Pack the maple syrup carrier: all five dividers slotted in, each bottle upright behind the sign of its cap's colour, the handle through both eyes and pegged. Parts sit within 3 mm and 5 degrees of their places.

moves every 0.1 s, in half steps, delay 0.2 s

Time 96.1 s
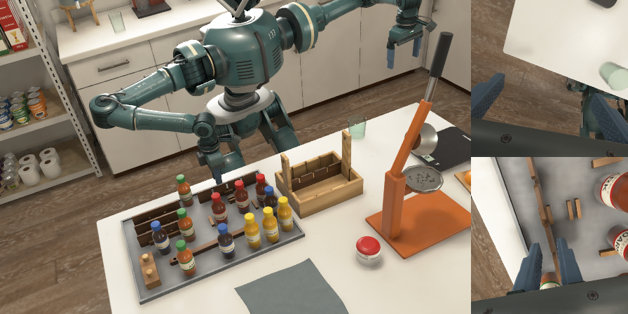C537 R455724511500600500536500407021e382653521 L623683594500600500414500449110e608645666

R500532500
R500538500
R500534500
R500520500
hold
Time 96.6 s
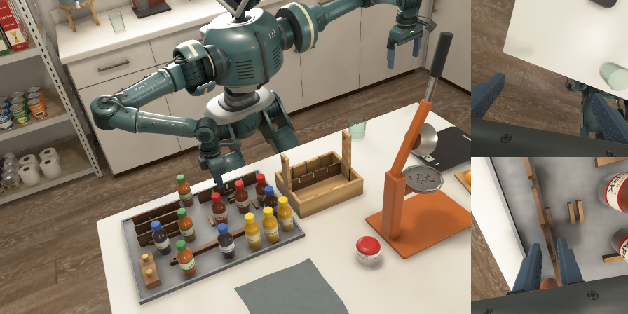C537 R455730511500600500536500407021e384653519 L623683594500600500414500449110e608645666

R500500500
R500500500500498500479
hold
R500500500500500500500
hold
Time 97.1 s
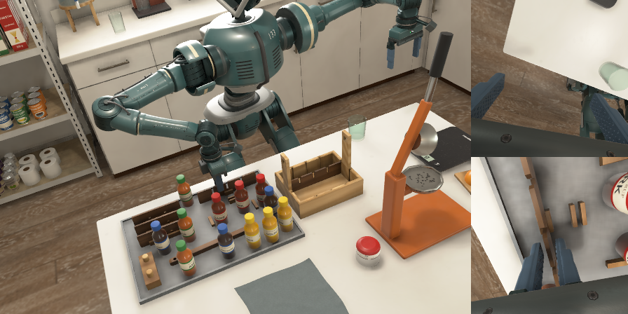C537 R455732511500600500537500407005e384654519 L623683594500600500414500449110e608645666

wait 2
R500498500
R500484500
R501466499
R503438500
R508416501
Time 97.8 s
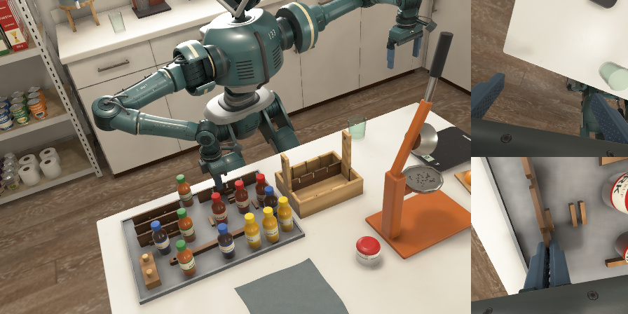C537 R455729511500600500537500407004e383653520 L623683594500600500414500449110e608645666

R528414502
R549416504
R568424504
R578428503e571446445
R581430501
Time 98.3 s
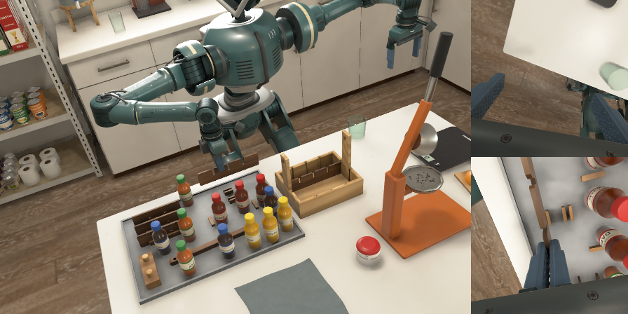C537 R463708512500600500537500407004e390647514 L623683594500600500414500449110e608645666

R584430498
R582432496
R581432495
R581430492
R580432488e580454491
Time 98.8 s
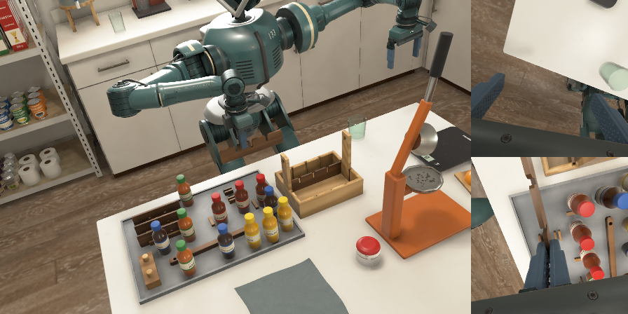C537 R485689511500600500537501407004e412633503 L623683594500600500414500449110e608645666

R583434485e580454496
R586440482
R591448478
R591462476
R588486473
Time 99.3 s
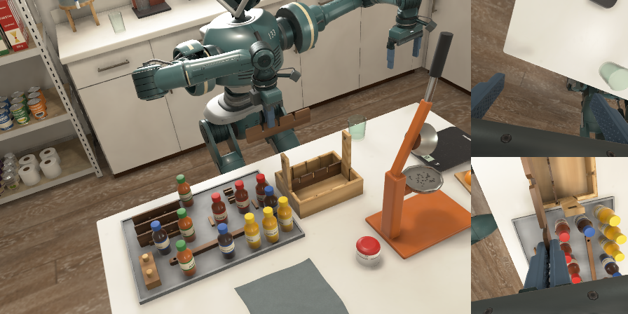C537 R507671507500600501537501407004e435622501 L623683594500600500414500449110e608645666

R582510472
R567540476
R548566479
R526590487
R510602494e509536489
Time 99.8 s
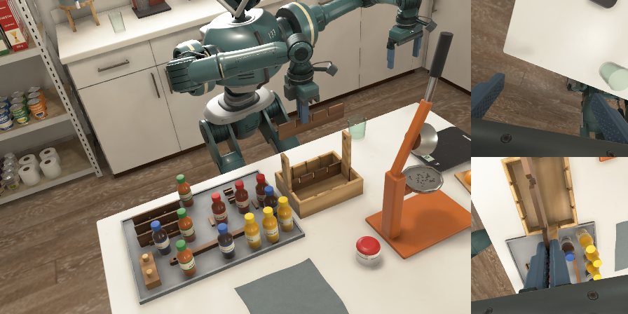C537 R529673501500600501537501407004e455625501 L623683594500600500414500449110e608645666

R501608499e505542488
R500608500e505546488
R499606501
R499596501
R499572501
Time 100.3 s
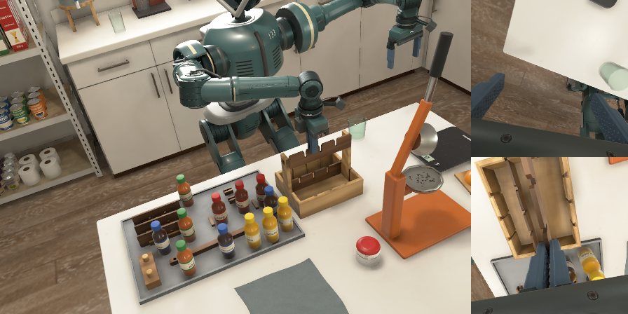C537 R531701499500600501537501407004e457637498 L623683594500600500414500449110e608645666

R500546500
R500522500
hold
hold
hold
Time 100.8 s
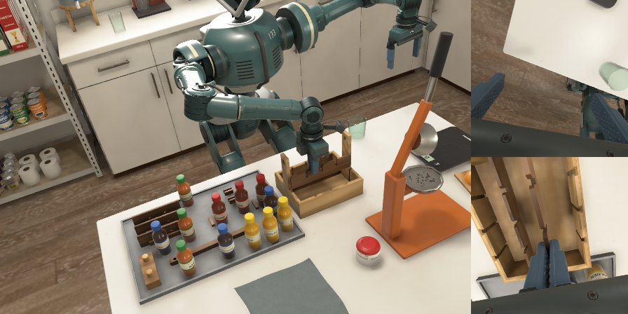C537 R531715499500600501537501407004e458643497 L623683594500600500414500449110e608645666

hold
R501518501
R501538501
R501556501501498501500
R500560500
R499554501
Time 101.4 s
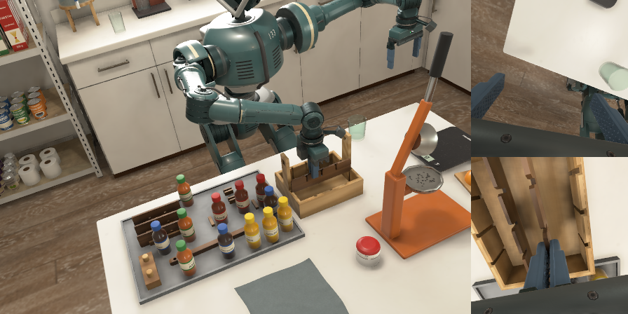C537 R532722499500600501537501407004e459646497 L623683594500600500414500449110e608645666

R499542501
R500520500
R501506501500500500512
R501500501
R500500500
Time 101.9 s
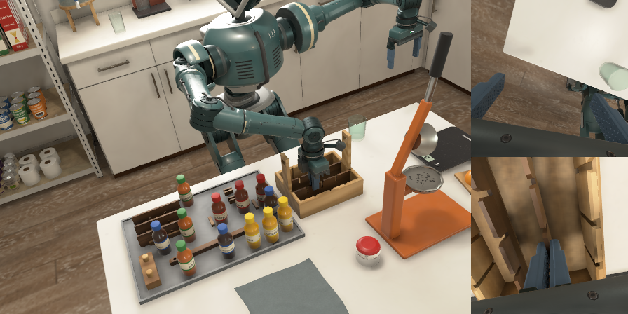C537 R532731499500600501537501407014e460651497 L623683594500600500414500449110e608645666

hold
R499498499
R500484500
R500466497
R498444489
R492428475
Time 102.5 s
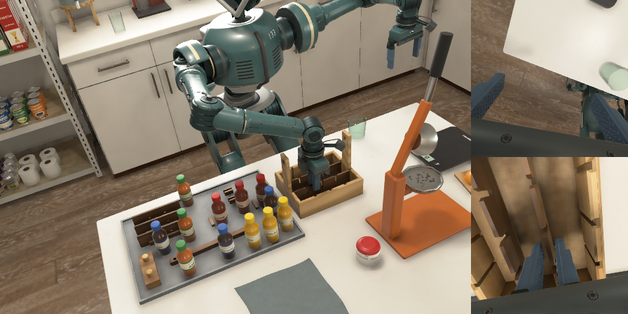C537 R531727499500600501537501407016e460650497 L623683594500600500414500449110e608645666

R480432453
R466446434500500500505
R449464425e452480494
R436472425
R423480432
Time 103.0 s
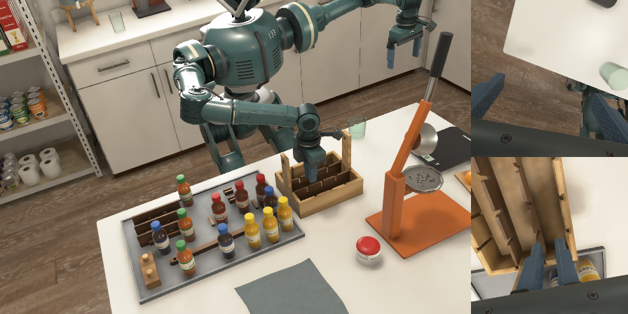C537 R524712486500600501537501407021e451642496 L623683594500600500414500449110e608645666

R413486441
R405494456
R399498467
R398500478
R395500487
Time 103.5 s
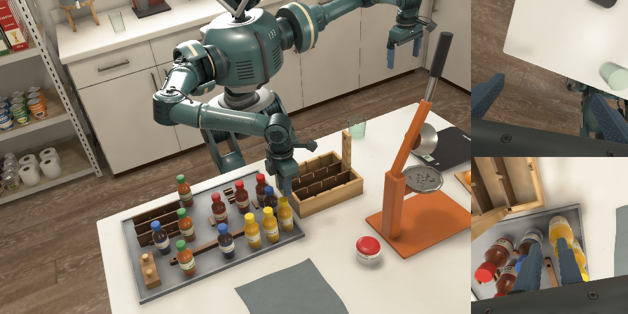C537 R503709473500600501537501407021e429642496 L623683594500600500414500449110e608645666

R393500496e408500526
R394500504
R392500508
R394500514
R396500518
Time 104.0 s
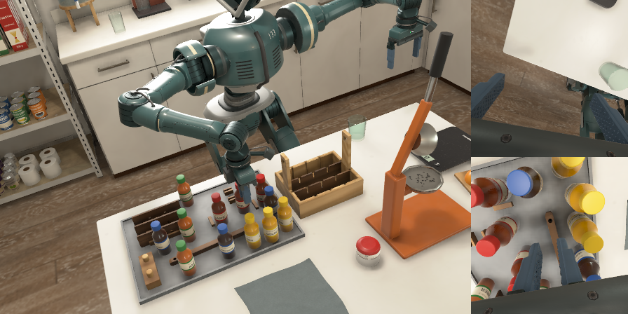C537 R474708471501600500537500407021e404644504 L623683594500600500414499449110e608645666

R395502521
R395508524
R398516527
R402526528
R406536530500502503500
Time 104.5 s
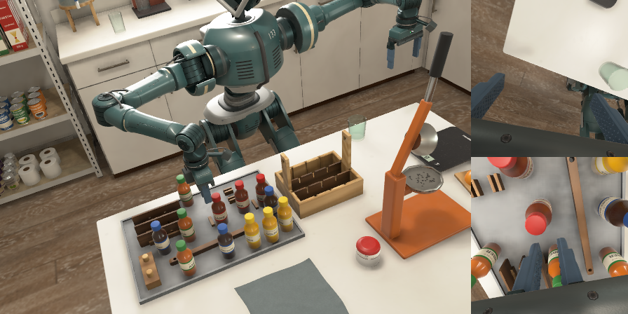C537 R443710478501600500537500407021e381651522 L623683594500600500414499449110e608645666

R413544529
R423548525
R448544517500500500500e479518543
R471532510e490512522
R490516504e497506508
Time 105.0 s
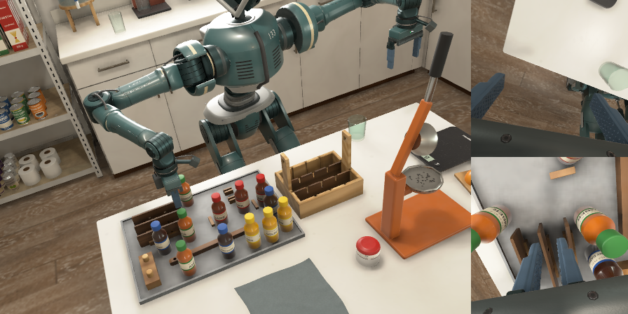C537 R423721484500600500536500407021e370658539 L623683594500600500414500449110e608645666

R497506503
hold
hold
R501514499
R503530500
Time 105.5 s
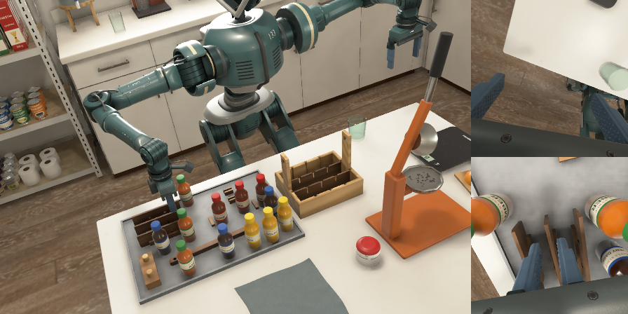C537 R420724485500600500537500407021e370659541 L623683594500600500414500449110e608645666

R503538500
R500534500
R500520500
hold
hold
